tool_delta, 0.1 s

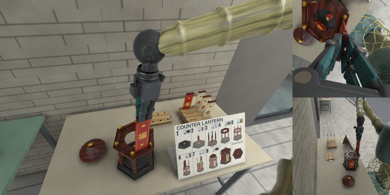R -8 330 329, -7 100 -5, 49 -1 -87, 11. Base. Head -15 37. Camera 764, 0 61 79, 100 0 0

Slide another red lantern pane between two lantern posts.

R502500504500500500489 B500500500
